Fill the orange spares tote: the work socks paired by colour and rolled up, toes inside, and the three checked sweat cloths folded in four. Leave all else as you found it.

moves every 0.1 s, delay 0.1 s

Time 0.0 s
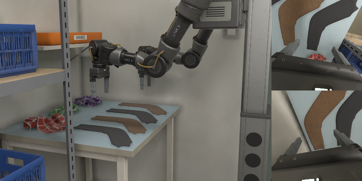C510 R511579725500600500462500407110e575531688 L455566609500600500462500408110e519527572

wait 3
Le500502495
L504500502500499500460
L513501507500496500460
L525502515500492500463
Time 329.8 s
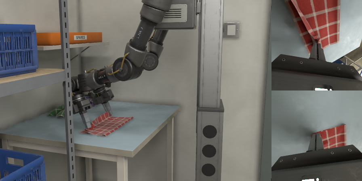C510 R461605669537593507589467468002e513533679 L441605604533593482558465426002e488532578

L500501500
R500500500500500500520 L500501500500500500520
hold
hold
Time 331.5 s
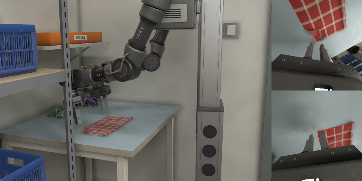C510 R452598675518598503592485465022e519536681 L429598603518598490543483412022e488533574

R510482509499503508500 L510484505505518504500
R511483509500503507500 L512484505505517504500
R511483509500503506500 L512484506505517504500
R511483509499503506500 L512485506505517503500
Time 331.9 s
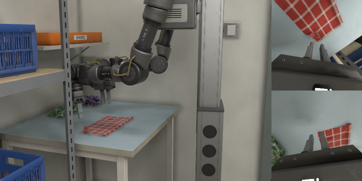C510 R456590679507600501592494461022e529539681 L433591605510599494522491403022e496536572

R509486507499502506500 L510488505503515503500
R507490506500501504500 L508491503502511502500
R504494504500501502500 L505494502502507501500
R501496502500501501500 L503496502
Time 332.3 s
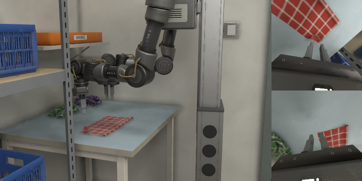C510 R459586681501600500591499459022e535540680 L437587606506600496506496400022e501538572

L501499501501501500500
hold
R501500500
hold
hold
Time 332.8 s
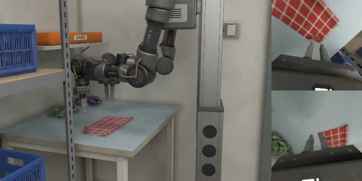C510 R459585681501600500591500459022e535540680 L437587606506600497505497400022e502538572

L503504501500501501478
L507510503
L513517505501502502500
L517522506502503503500
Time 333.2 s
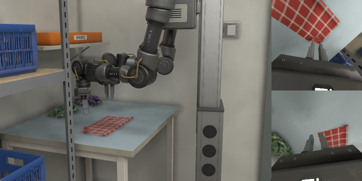C510 R459585681501600500591499459022e536540680 L438589607505600497504497400007e503538571

L520525507502503504500
L520525507502503503500
L516527506502502502500
L512528504
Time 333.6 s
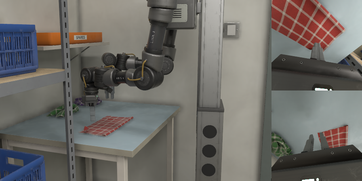C510 R459585681501600500591500459022e535540680 L447600610501600500499500400000e510540567

L504523501
L498515499
L495508498
L496504499
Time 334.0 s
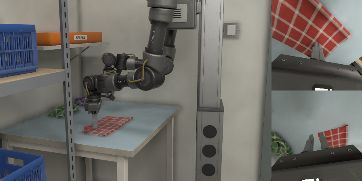C510 R459585681501600500591499459022e535540680 L447607610501600500499500400000e510540566

hold
L499500500
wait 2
R500500499500502501522 L496500498
R500500497500504501500 L491500496
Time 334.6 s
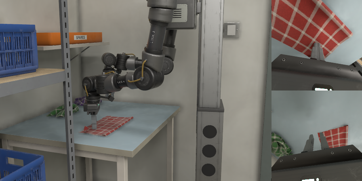C510 R459585681501600500591500459022e536540680 L446608610501600500499500400000e509540567

R501501494500506501500 L484500493
R501501493500507501500 L480500491
R501501492500508501500 L476500490
R501500492499509501500 L476500490
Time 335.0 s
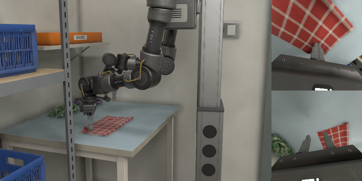C510 R460586679499600500588501452044e537540680 L441608608501600500499500400000e506539568

R501500491499509501500 L477500491
R501501492499509501500 L477500490
R501501492500509501500 L477500490
R501501492500509501500 L478500490
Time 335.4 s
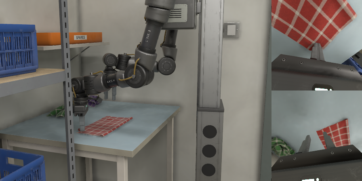C510 R460586676498600499581501441044e538540680 L431608603501600500499500400000e497537569

R502501489499512501500 L482495491
R502501487499516502500 L487489491
R503501485499518502500 L491485491
R503501484498519502500 L493483491
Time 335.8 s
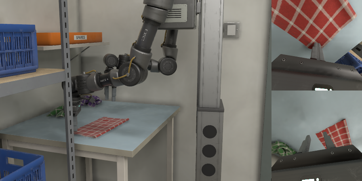C510 R460586672496600499571502430044e539541681 L424606600501600500499500400000e493536569

R502502483498519502500 L498482491500502501500
R501502483498518501500 L502480491500503502500
R501503483498516501500 L507480490500504502500
R502503482498515501500 L507479490501505502500
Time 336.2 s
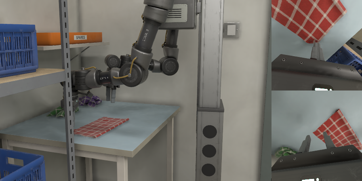C510 R461587665494600498548502413044e541541682 L423598596499600500497500400000e496537567

R502504482498515500500 L509479490501505502500
R502503483499515500500 L508479492501505502500
R501503486499513500500 L507483493500504501500
R501502490499509500500 L504487494500503501500
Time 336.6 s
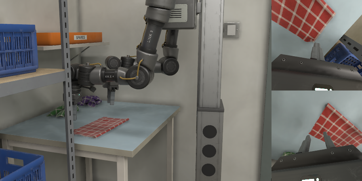C510 R462589658493600498530500404044e540541682 L427590593496600502490502401000e502538567

R501502494499506500500 L503492496500502500500
R501501496499503500500 L502495498
L501498499500501500500
R500500499
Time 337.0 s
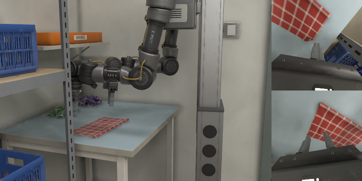C510 R462589656492600497522499403044e540541682 L428587591496600502488502401000e504539568

hold
hold
hold
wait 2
Re502500495
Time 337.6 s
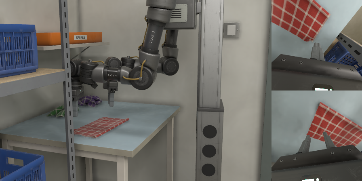C510 R462589655492600497522499403044e540541682 L428587591496600502487501401000e504539567

hold
Re501500491
Re499500491
Re498499491 L500500500500500500526
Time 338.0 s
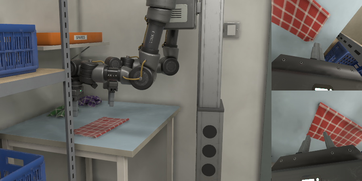C510 R462589655492600497522499403044e540541679 L428587591496600502487501401000e504539568

R499500497500503501500 L502499499500500501500
R497502490500506502500 L505498498500500502500
R493503482501511504500 L509497495500500503500
R491505474501515506500 L513497492501501504500
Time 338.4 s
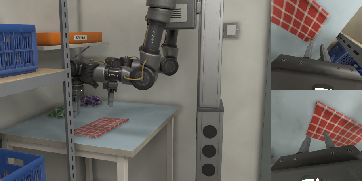C510 R461590652490599498515500401044e538540680 L429586590493600502487501401026e506539566

R490506470501518507500 L515496491501501505500
R491507468500519507500 L516496491501501505500e525504496
R490508468500519507500 L516496490501501505500
R491512470500518506500 L517497489501501505500
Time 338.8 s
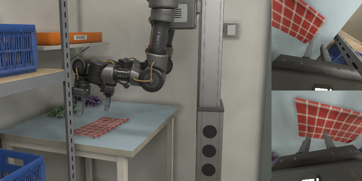C510 R458592641482598503493501400044e532539685 L435585587487599504485502401026e513541565

R490514472500518505500 L519497489500502504500
R491517472500518504500 L520497488500502504500
R491519475500517504500 L520497487500503503500
R492522478500515503500e480492478 L521497487500503503500
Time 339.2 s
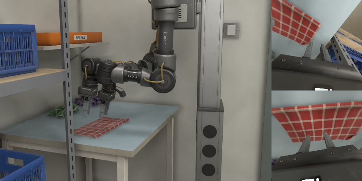C510 R453599629476597510466501406044e519536681 L443583582481598505482501402026e527541562

R494522484500511502500 L518497489500503503500
R497519491 L514497492500503503500
R500515496499502500500 L509498495500502502500
R500510499 L506499497500501502500
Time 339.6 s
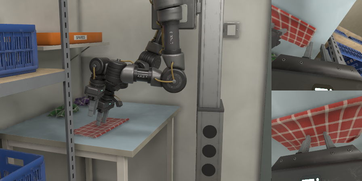C510 R452607625476596512456500410044e515534675 L449582579478597506479501402026e535541562

R500505500 L503500499
hold
hold
R500502501500500500497
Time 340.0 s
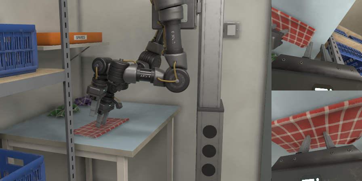C510 R452608625476596512456500410044e515534674 L450582578477597506478500402026e536541560

hold
R500502501500500500497
R500502501500499500497
hold
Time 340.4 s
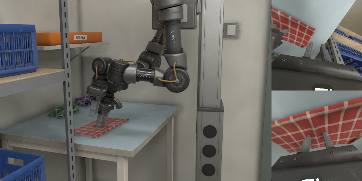C510 R452608625475596512456500410038e515534674 L450582578477597506478500402026e536541561

R500502501500500500497
hold
R500502500500500500497
hold
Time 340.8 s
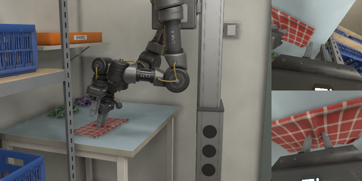C510 R452608625475596512456500410033e515534674 L450582578477597506478500402026e536541561

R500502501500500500497
hold
R501502501500500500497
hold
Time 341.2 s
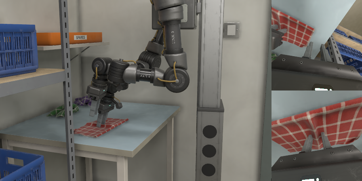C510 R452608625475596512456500410028e515534674 L450582578477597506478500402026e536541561

R500502501500499500497
hold
R500502501500500500497
hold
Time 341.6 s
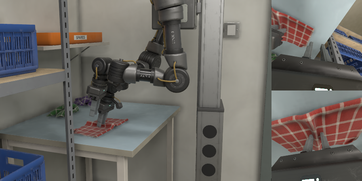C510 R452608625475596512456500410022e515534674 L450582578477597506478500402026e536541561

R501502500500500500497
hold
R500502500500499500497
R500502501
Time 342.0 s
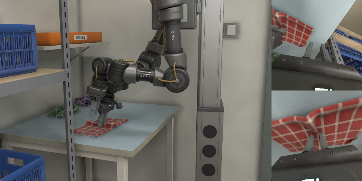C510 R452608625475596512456499410017e515534674 L450582578477597506478500402026e536541561

R500502501500500499497
hold
R500502500500500500497
hold
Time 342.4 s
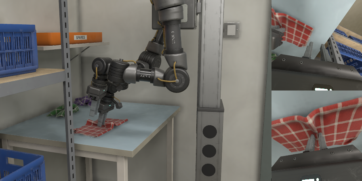C510 R452608625475596512456500410012e515534674 L450582578477597506478500402026e536541561

R500502501500500500497
hold
R501502501500500500497
hold
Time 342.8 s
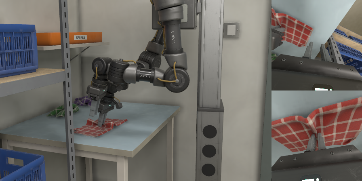C510 R452608625475596512456500410007e515534674 L450582578477597506478500402026e536541561

hold
hold
hold
R500502500500499499497
hold
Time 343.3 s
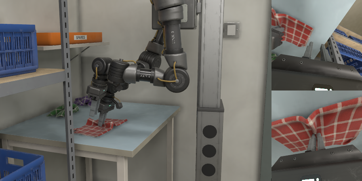C510 R452608625475596512456500410002e515534674 L450582578477597506478500402026e536541561

hold
hold
R500496501500500500497
R500490502
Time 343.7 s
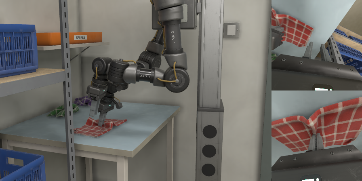C510 R452607625476596512456500410002e515534674 L450582578477597506478500402026e536541561

R500480503
R501474503500499500504 L500500500
R501470503
R500470502
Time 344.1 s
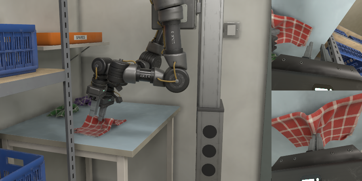C510 R452600626475596511457499410002e516534677 L449582578477597506478500402026e536541561

R500470503501499500500
R500470504501497500500
R500470505501496500500
R500471506501495499500
